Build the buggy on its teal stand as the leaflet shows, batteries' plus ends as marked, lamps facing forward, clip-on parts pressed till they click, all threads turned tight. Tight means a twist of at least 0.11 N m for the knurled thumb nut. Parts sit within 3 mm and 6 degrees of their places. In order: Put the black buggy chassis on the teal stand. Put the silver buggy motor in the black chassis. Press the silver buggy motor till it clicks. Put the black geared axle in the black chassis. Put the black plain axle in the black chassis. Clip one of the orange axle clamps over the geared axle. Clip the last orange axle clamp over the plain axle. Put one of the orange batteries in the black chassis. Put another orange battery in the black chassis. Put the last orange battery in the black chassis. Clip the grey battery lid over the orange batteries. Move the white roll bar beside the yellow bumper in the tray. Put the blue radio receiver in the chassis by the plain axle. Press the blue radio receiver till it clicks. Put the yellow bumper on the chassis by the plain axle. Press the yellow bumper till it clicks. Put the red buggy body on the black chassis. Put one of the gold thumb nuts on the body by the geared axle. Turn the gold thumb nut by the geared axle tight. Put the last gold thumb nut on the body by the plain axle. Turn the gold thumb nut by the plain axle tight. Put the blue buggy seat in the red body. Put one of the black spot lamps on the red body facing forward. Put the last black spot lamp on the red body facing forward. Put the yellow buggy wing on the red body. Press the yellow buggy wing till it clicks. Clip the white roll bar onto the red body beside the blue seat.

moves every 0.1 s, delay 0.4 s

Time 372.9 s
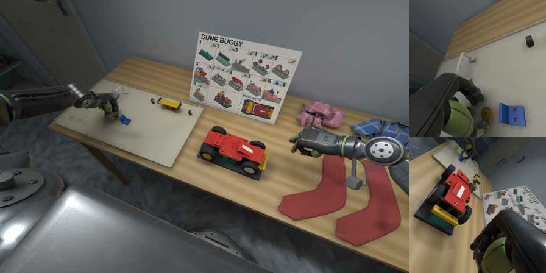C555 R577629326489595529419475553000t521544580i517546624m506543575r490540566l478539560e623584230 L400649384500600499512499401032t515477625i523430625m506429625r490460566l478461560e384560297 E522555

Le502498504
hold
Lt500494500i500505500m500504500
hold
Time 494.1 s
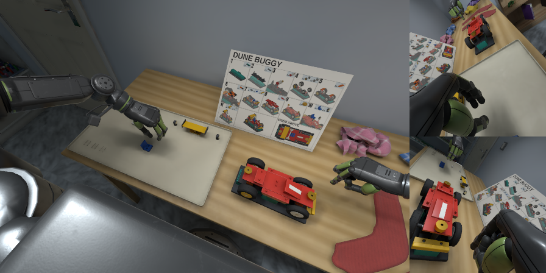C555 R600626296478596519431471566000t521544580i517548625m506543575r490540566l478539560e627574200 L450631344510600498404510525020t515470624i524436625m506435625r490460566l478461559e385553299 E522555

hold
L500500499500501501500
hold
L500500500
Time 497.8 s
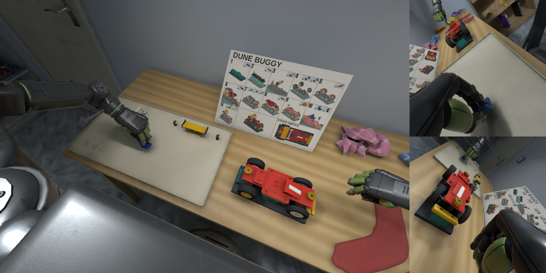C555 R608629290489595529419475553000t521544580i517548625m506543575r490540566l478539560e627570195 L440641346510599495408511538001t515461624i524446625m506445625r490460559l479460553e388556304 E522555

Lr499499499l500499499
hold
hold
L513495494r500499499
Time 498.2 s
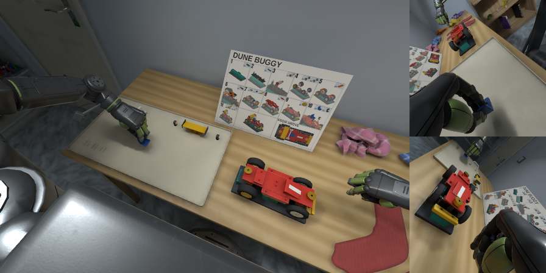C555 R608629290489595529419475553000t521544580i517548625m506543575r490540566l478539560e627570195 L440638346510599495408511538001t515461624i523446625m506445625r491459557l479459552e387555303 E522555

L528491489
L540488484500501500500
L547488481e504495507
L550488480500501500500
L550488480
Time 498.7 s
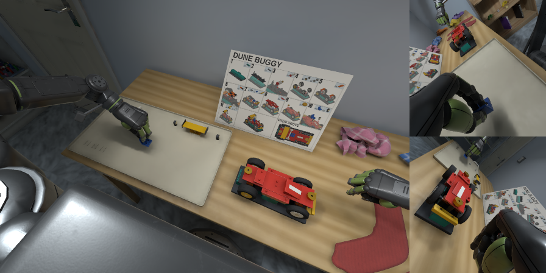C555 R608629290489595529419475553000t521544580i517548625m506543575r490540566l478539560e627570195 L445636344510599495408511538001t515461624i523446625m506445625r490458556l478459551e387554302 E522555

L549489479
L549489480
L549489480501501499500e521495522
L550489480e526492525
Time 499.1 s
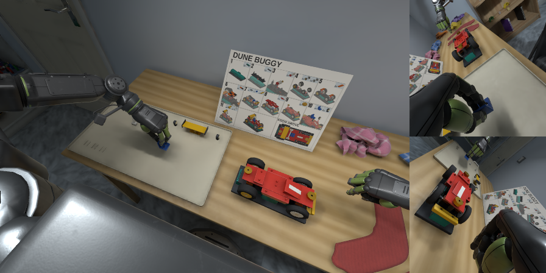C555 R608629290489595529419475553000t521544580i517548625m506543575r490540566l478539560e627570195 L469631334509599495408510539001t515461624i523446625m506445625r490458556l478459551e390553307 E522555

L550489480e530493525
L550490479e533492525
L549490479500501499500e538490525
L549490480e543489524
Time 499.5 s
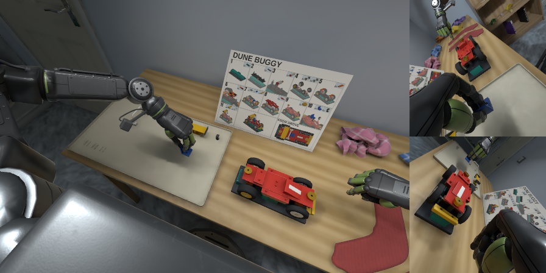C555 R608629290489595529419475553000t521544580i517548625m506543575r490540566l478539560e627570195 L490627326509599495409510540001t515461624i523446625m506445625r490458556l478459551e399551316 E522555

L549491480e547489522
L549491480500501500500e553485520
L550491481e555484516
L550493480e557485511
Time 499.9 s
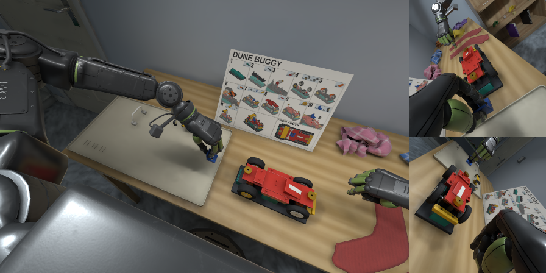C555 R608628290489595529419475553000t521544580i517548625m506543575r490540566l478539560e627569195 L512622318509599495409510541001t515461624i523446625m506445625r490458556l478459551e415546327 E522555

L549494479500500499500e556488506
L548493480e557486501
L542497482e550492498
L535499486500501499500e542497496
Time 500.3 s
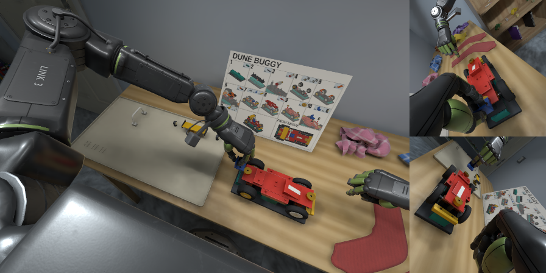C555 R608629290489595529419475553000t521544580i517548625m506543575r490540566l478539560e626570194 L533620309508600495410510542001t515461624i523446625m506445625r490458556l478459551e439540333 E522555

L524505490e529503497
L512510495e519506498
L503508497e508507500
L500502499
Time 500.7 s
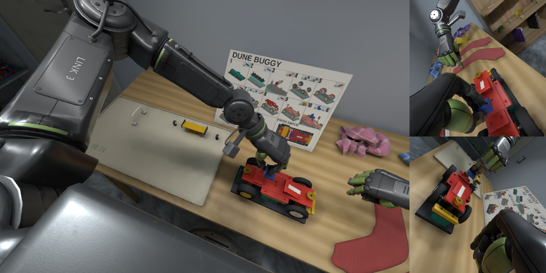C555 R607629290489595529419474553000t521544580i517548625m506543575r490540566l478539560e626569195 L551619302509599495410510543001t515461624i523446625m506445625r490458556l478459551e460536333 E522555

hold
hold
hold
hold
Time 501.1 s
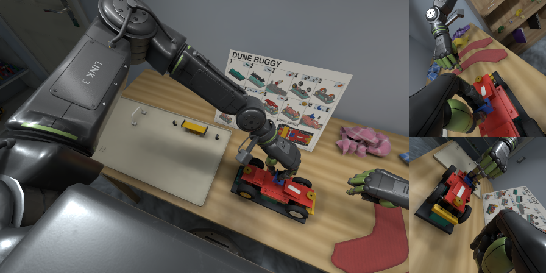C555 R607629290489595529419475553000t521544580i517548625m506543575r490540566l478539560e626570195 L553623301509599495410511543001t515461624i523446625m506445625r490458556l478459551e465538333 E522555

L498498499
hold
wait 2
L497501499499500500500
L496502499498500500500
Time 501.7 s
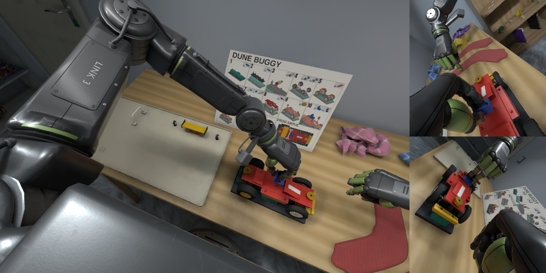C555 R607629290489595529419475553000t521544580i517548625m506543575r490540566l478539560e626570195 L553622301509599495410511543001t515461624i523446625m506445625r490458556l478459551e464538333 E522555

L496503500
L498504500
L499506499
L499507499
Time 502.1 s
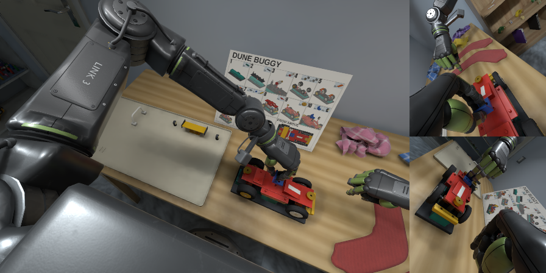C555 R607629290489595529419474553000t521544580i517548625m506543575r490540566l478539560e626570195 L552623301509599493410511543001t515461624i523446625m506445625r490458556l478459551e463540333 E522555

hold
hold
hold
L499500499500500499500
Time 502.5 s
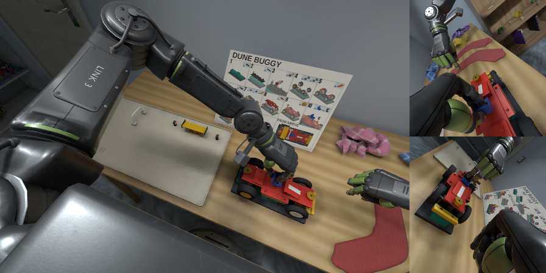C555 R607629290489595529419474553000t521544580i517548625m506543575r490540566l478539560e626570195 L552626301509599493410511543001t515461624i523446625m506445625r490458556l478459551e464542334 E522555

L499501499499500498500
L499503499
L498504500
L499504499
L499504499
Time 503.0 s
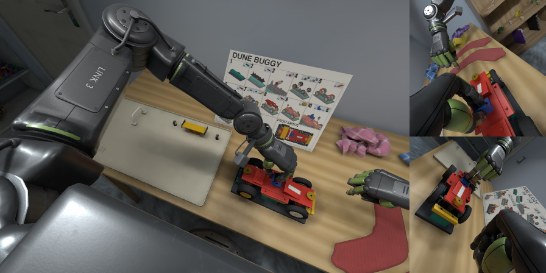C555 R607629290489595529419474553000t521544580i517548625m506543575r490540566l478539560e626570195 L552626301511599493410513543001t515461624i523446625m506445625r490458556l478459551e463543334 E522555

hold
hold
hold
Lt500495498i500503499m500502499
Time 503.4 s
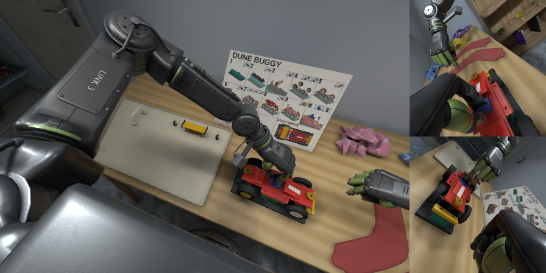C555 R607629290489595529419475553000t521544580i517548625m506543575r490540566l478539560e626570195 L552628301511599492410513543001t515461624i523446625m506445625r490458556l478459551e463545334 E522555

Lt500501500i500501500m500501500
Lt500502500i500498500m500498500
L498498500t500504500i500496500m500496500
Lt500504500i500495500m500495500
L499497499t500503500i500495500r500500501
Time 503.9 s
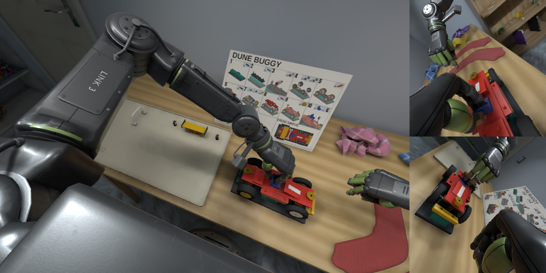C555 R607629290489595529419475553000t521544580i517548625m506543575r490540566l478539560e626570195 L552629301511599492410513543002t515462624i524445625m506445625r490458556l478459551e463545334 E522555

L499494499t500502500m500497500r500502503l501502503
L499489499r500502506l500502505
L499483499l500501504
L499480499l500500502e497485499
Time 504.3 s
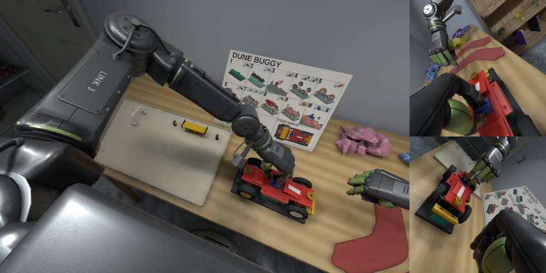C555 R607629290489595529419475553000t521544580i517548625m506543575r490540566l478539560e626570195 L552628301511599492410513542011t515467624i523441625m506441625r490458556l478459551e463545334 E522555

L499486500r500500502l501500502
Lr500500502
Lr500500502l500500502
Lr500500502l500500502
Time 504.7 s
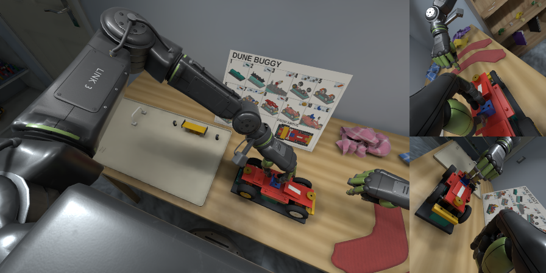C555 R607629290489595529419474553000t521544580i517548625m506543575r490540566l478539560e626570195 L552622301511599492410513542013t515467624i523439625m506439625r490460562l478460556e462541334 E522555

L499499499r500500502
Lt500505502i500493502m500503498
Lt499518503i498479503m499514486
Lt500533501i496465501m499518468
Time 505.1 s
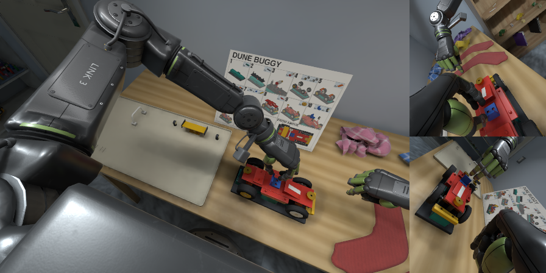C555 R607629290489595529419475553000t521544580i517548625m506543575r490540566l478539560e626570195 L552621301511599492410513543013t515467624i523439625m506439625r490460564l478461558e462540334 E522555

Lt500538498i493464497m500512459l500500501
Lt501529496i494475495m501504468
Li495489496m501500483
Lm501501494
Lm500500495l501500500
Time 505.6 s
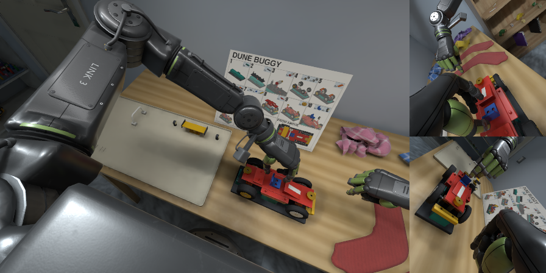C555 R607629290489595529419474553000t521544580i517548625m506543575r490540566l478539560e626570195 L552621301511599492410513543050t515496626i520406627m505457594r490460565l478461559e462540334 E522555

Li500499500
hold
hold
hold
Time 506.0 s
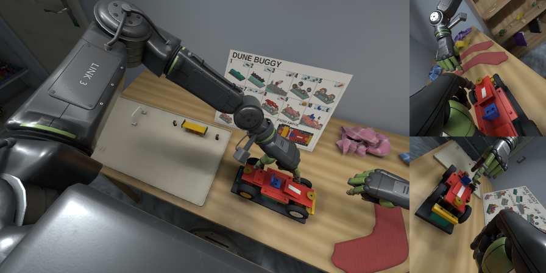C555 R607629290489595529419475553000t521544580i517548625m506543575r490540566l478539560e626570195 L552621301511599492410513543071t515512623i515395624m506457577r490460566l478461560e462540334 E522555

L491498510t500490502i500506502
L483499522501500501500t500484502i500512502
L474503534502500502500t500485501
L469508540502500502500t500490500i500512500e466519502
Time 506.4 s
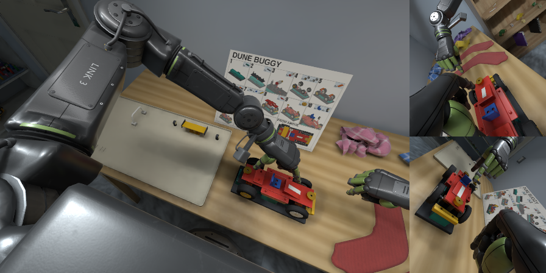C555 R607629290489595529419475553000t521544580i517548625m506543575r490540566l478539560e626570195 L552621301511599492410513543072t515512623i515394624m506456574r490460566l479461559e462540334 E522555

L468510543501500502500t500492499i500510499e468518500
L468511543501500503500t500489500i500510500
L468512543502500503500t500488500i500512500
L468512543502500503500t500489500i500512500
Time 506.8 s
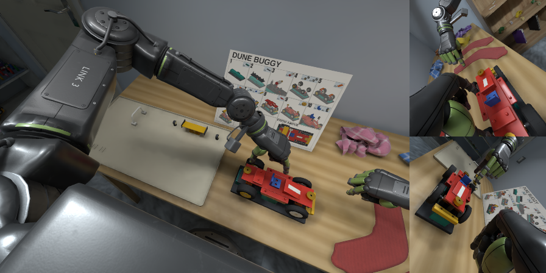C555 R607629290489595529419474553000t521544580i517548625m506543575r490540566l478539560e626570195 L544622312509599494410511543050t516497625i515406626m506456574r490460566l479461559e448547335 E522555

L468512543502500503500t500491500i500512500e485513497
L469513543502500503500t500492500i500512500e489510497
L470513541502501503500t500492500i500505500e494509498
L472513537502501503500t500497500i500505500e498510499
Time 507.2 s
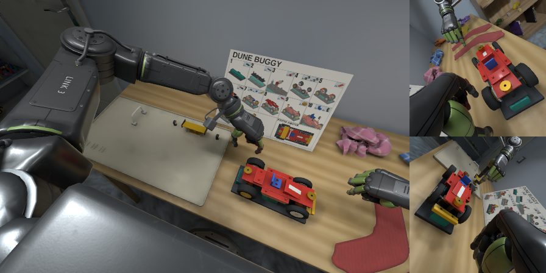C555 R608628290489595529419474553000t521544580i517548625m506543575r490540566l478539560e626569194 L531627331506600496410507543032t515485625i515420626m506456574r490460566l479461559e437554334 E522555

L479514528t500500499e499510498
L486514517t500496499i500507499m500500499l500500499e502509499
L493509508501500501500t499500500i500501500m500500501l500501500e503505500
Lt500495500i500504499m501500500l500500499
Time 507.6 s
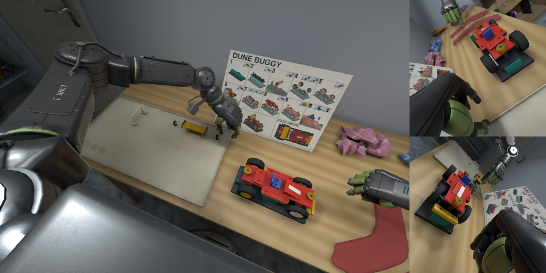C555 R608629290489595529419475553000t521544580i517548625m506543575r490540566l478539560e627570194 L519633349501600498410502544016t515475625i515431626m506457574r490460566l479461559e434558333 E522555

Lt500499500i500498500m500500501l500500501
Lt500499500
L499500499
L500507499500499499500
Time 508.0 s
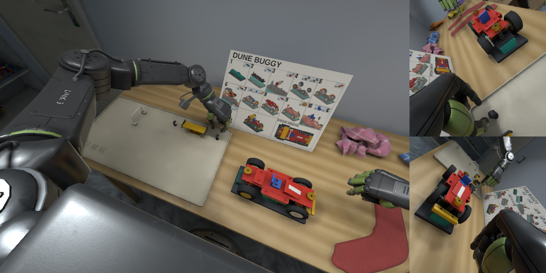C555 R608629290489595529419475553000t521544580i517548625m506543575r490540566l478539560e627569194 L514638356500600499410500544013t515473624i516435625m506457574r490460566l479461559e434561333 E522555

L501514498500497499500
L501517498500497500500
L500517498500497500500
L500514499
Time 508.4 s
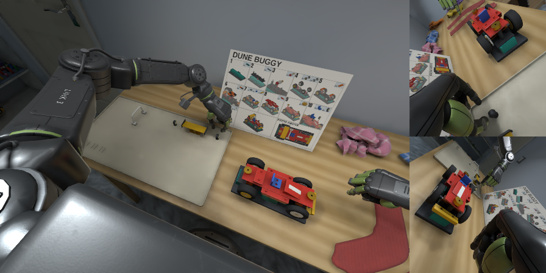C555 R608628290489595529419475553000t521544580i517548625m506543575r490540566l478539560e627569194 L514638356500600500410500544012t515472624i516434625m506457574r490460566l479461560e435561333 E522555

L499510499
L499507499
L499507499
L499504500
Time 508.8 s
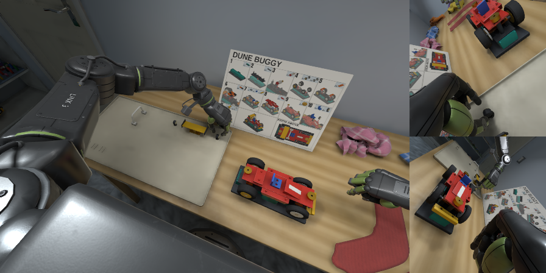C555 R608629290489595529419475553000t521544580i517548625m506543575r490540566l478539560e627569194 L514646355500600499408500540012t515472624i516434625m506457574r490460566l479461560e436566332 E522555

hold
L499499499
Lt500495500i500504500
hold
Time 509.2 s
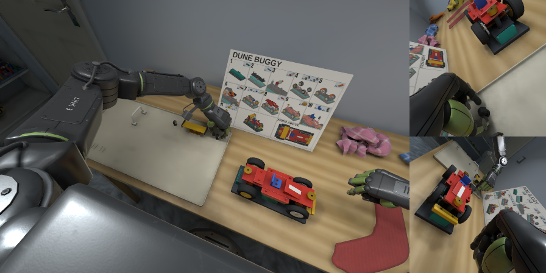C555 R608629290489595529419474553000t521544580i517548625m506543575r490540566l478539560e627569194 L515649355500600499408501540012t515472624i516434625m506457574r490460566l479461560e436568332 E522555

hold
Lt500496500i500504500
Lt500496500i500504500
Lt500496500i500504500
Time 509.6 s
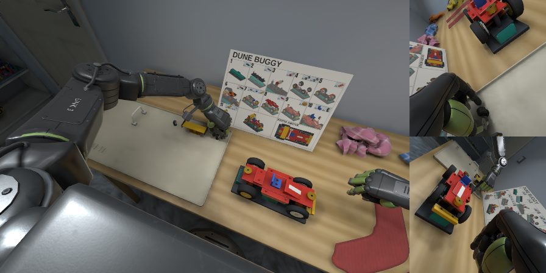C555 R608629290489595529419475553000t521544580i517548625m506543575r490540566l478539560e627569194 L515649355500600499408501540007t515468624i516437625m506457574r490460566l479461560e436568332 E522555

Lt499496500i500505500
Lt500498499i500502499
Lt501494498i501506498m500500498r500500499l500500498
Lt501492497i501508497m500500497r500500497l501500497
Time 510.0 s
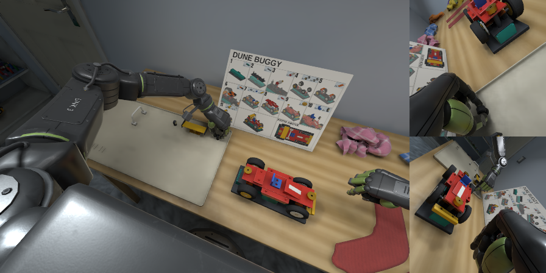C555 R608629290489595529419475553000t521544580i517548625m506543575r490540566l478539560e627569194 L515649355500600499408501540002t515465625i516440626m506457574r490460566l479461560e436568332 E522555

hold
L499496499m500500497r500500497l501499497
L499492499m500500497r500500497
L499488500m500500497l500500498e500490502
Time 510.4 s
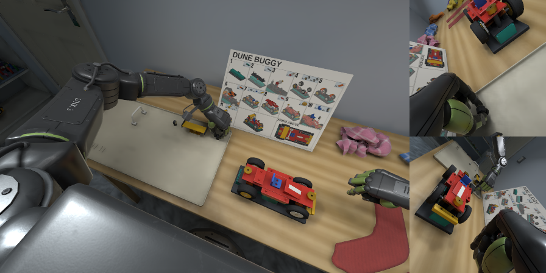C555 R608629290489595529419475553000t521544580i517548625m506543575r490540566l478539560e627569194 L515649355500600499408501540000t515464624i516441625m506456573r490460565l479461558e436568332 E522555

L499484500m500500497r500500497l500500498
L499479500
L499477499t501492498m500500497r500499497l500499498
L499484499
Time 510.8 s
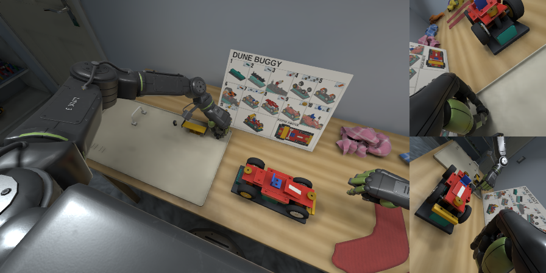C555 R608629290489595529419474553000t521544580i517548625m506543575r490540566l478539560e627569194 L515647355500600499408501540000t515464624i516441625m506456569r490460561l479460555e436566332 E522555

Lm500500497l500499498
hold
L499499500m500500497r499499499l500499498
L501498498
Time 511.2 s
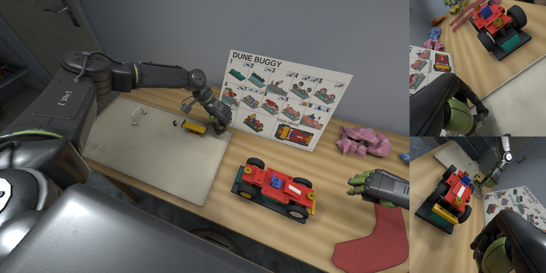C555 R608629290489595529419474553000t521544580i517548625m506543575r490540566l478539560e627569194 L514639355500600499408500540000t515464624i516441625m506456566r490459558l479459553e434561333 E522555

L509493490
L520488480m500499499r500499499
L529485471e514486504
L535484466501500500500e521483505
L538483464501501500500e524483504
